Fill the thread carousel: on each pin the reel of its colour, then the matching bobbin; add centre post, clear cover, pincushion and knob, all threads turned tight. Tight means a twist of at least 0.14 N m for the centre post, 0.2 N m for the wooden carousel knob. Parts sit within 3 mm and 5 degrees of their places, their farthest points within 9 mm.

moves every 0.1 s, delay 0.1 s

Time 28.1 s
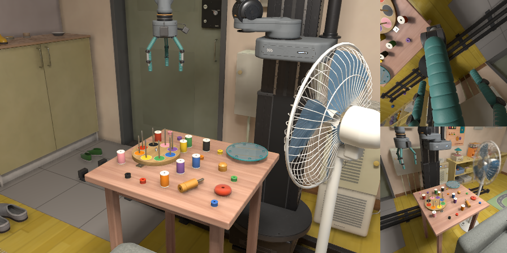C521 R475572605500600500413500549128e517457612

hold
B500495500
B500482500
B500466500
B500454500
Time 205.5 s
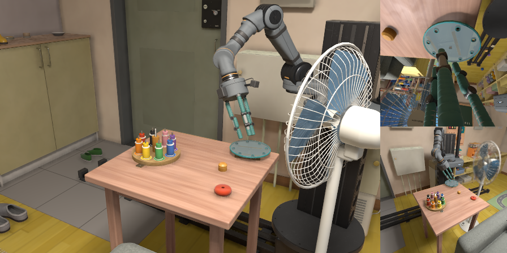C521 R553617538528583453497550587040e575518589

R506501515490510490500
R506501515489510490500
R505502514489511489500
R505502514490511489500
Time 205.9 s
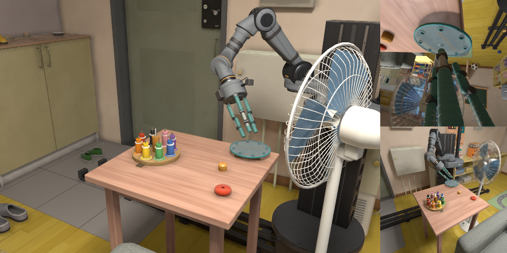C521 R556617545531569435519562576040e571521600

R506502514490510490500
R506502514490511490500
R505503514490511490500
R505503514490510490500
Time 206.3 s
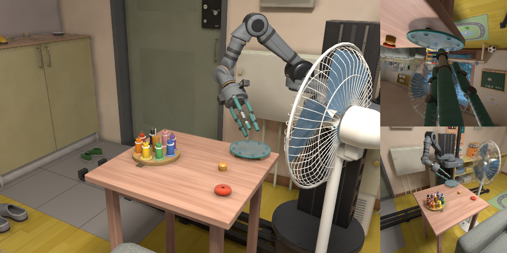C521 R558618551529553420541568560039e567527610

R505503514490510490500
R504504514490511490500
R504504513489511489500
R505504513489510489500
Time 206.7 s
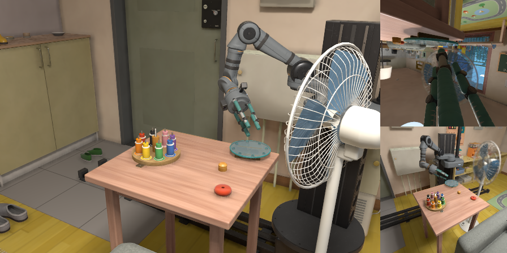C521 R560620557521536409560569541040e562536621

R505505513490510490500e489527525
R505506513490511490500e490528526
R505507511490511490500e490533527
R505508510490510490500
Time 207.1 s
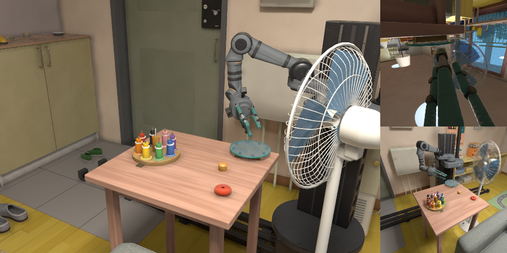C521 R562622563510518402576563519040e557548632

R505511507490510490500
R504514503491510490500
R502514495493507492500
R501512489496504496500
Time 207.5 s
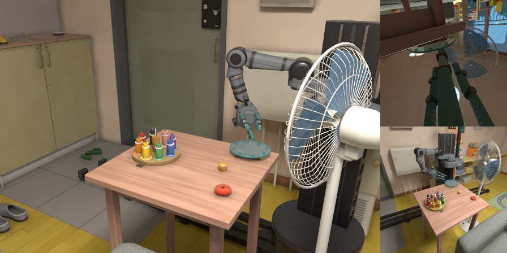C521 R564627565496502400586552498039e555566642

R500507491499502498500
hold
R500500500
hold
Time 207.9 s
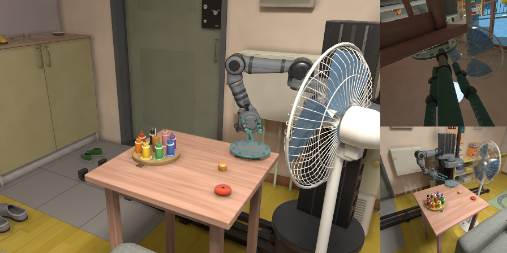C521 R564629562493500400587549494039e553573640

hold
hold
R500500499
R500500497
R499499496
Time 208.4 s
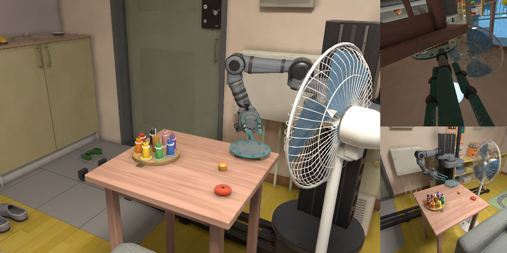C521 R564630562493500400587549494040e553573640

R499499495
R499499495
R499500495
R499500495
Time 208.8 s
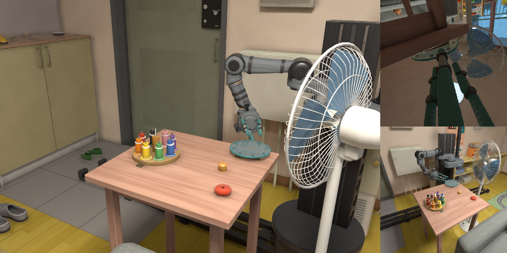C521 R563629560493500400587549494040e552572638

R500500495
R500500495
R500500496
R500500496
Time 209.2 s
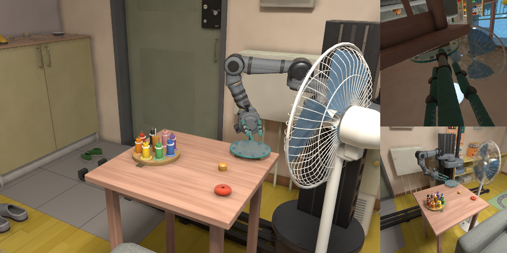C521 R563629557493500400587549494040e551573635

R499500495
R499500496
R500500498
hold
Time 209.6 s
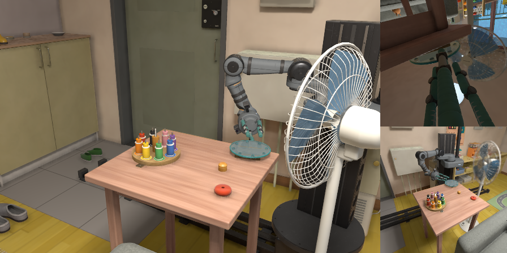C521 R563629556493500400587549494039e550573633

hold
R500500500500501500460
hold
hold
